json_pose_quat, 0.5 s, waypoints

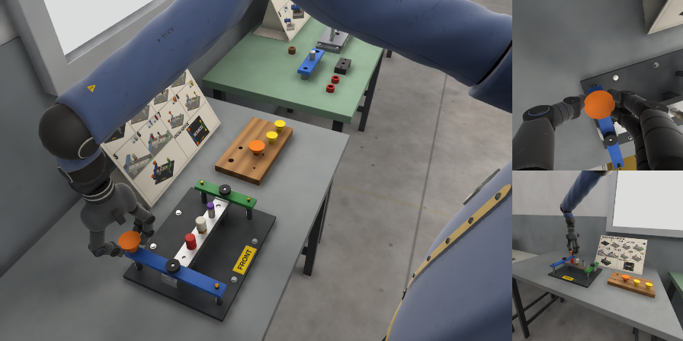R 718 237 121, -2 -9 -100, -11 -99 9, 28, tips 0 -26 175, 15 24 177, -15 25 178. Base. Camera 180 466 856, 43 -56 -71, -79 -61 0
{"arm": {"position": [0.718, 0.237, 0.121], "rotation": [0.045, 0.997, -0.058, -0.008], "gripper": 0.028, "thumb": [0.000, -0.026, 0.175], "index": [0.015, 0.024, 0.177], "middle": [-0.015, 0.025, 0.178]}, "base": [0.000, 0.000, 0.000]}

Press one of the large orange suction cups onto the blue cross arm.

{"arm": {"position": [0.718, 0.237, 0.105], "rotation": [0.045, 0.997, -0.058, -0.007], "gripper": 0.013, "thumb": [0.000, -0.004, 0.167], "index": [0.015, 0.006, 0.171], "middle": [-0.015, 0.005, 0.171]}}
